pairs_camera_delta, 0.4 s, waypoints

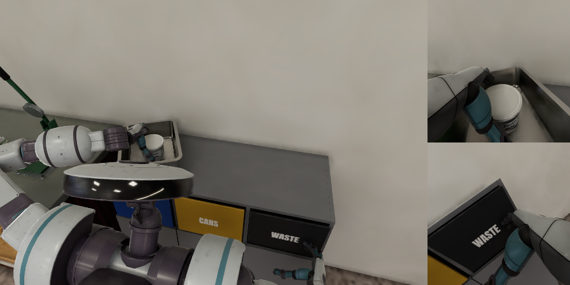R 294 433 1008, -54 -7 84, 80 -36 48, 119, tips 21 -28 144, 30 144 145, 6 144 146. L -291 11 1222, 38 52 76, 31 70 -64, 119, tips 21 30 142, 30 -153 138, 6 -146 144. Camera 1721, -1 -79 -61

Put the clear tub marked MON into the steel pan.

R: thumb thumb_x=+0 thumb_y=+1 thumb_z=+0 index index_x=+0 index_y=+0 index_z=+0 middle middle_x=+0 middle_y=+0 middle_z=+0 | L: position x=-6 y=-44 z=-38 thumb thumb_x=+0 thumb_y=-1 thumb_z=+0 index index_x=+0 index_y=+5 index_z=+4 middle middle_x=+0 middle_y=+0 middle_z=+0
